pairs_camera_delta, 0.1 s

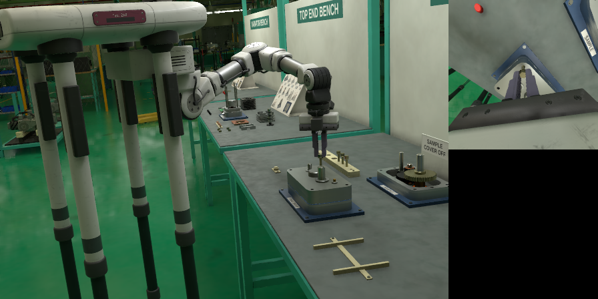R 292 10 1421, 9 97 23, 93 0 -37, 12. Base. Camera 1309, -9 -97 -23

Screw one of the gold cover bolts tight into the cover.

position x=+1 y=+15 z=+4 rotation rx=+0.0 ry=+0.0 rz=+0.0 grip=-12 | base forward=+0 left=+0 turn_left=+0.0
